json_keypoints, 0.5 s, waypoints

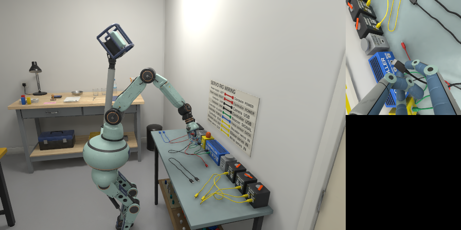R 521 -248 139, 28 -49 -83, -36 75 -56, 21, tips 0 28 100, 15 4 146, -12 -1 142. Base. Camera -18 -1521 795, 25 91 -32, 97 -26 3
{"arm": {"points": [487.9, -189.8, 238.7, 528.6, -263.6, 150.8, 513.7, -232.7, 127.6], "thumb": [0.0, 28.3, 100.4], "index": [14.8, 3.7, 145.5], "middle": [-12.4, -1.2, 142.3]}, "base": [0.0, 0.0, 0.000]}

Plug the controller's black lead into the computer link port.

{"arm": {"points": [459.9, -94.3, 289.2, 510.4, -152.2, 196.0, 496.8, -134.4, 181.4], "index": [-3.1, -2.0, 136.6], "middle": [3.7, 1.2, 135.2]}}
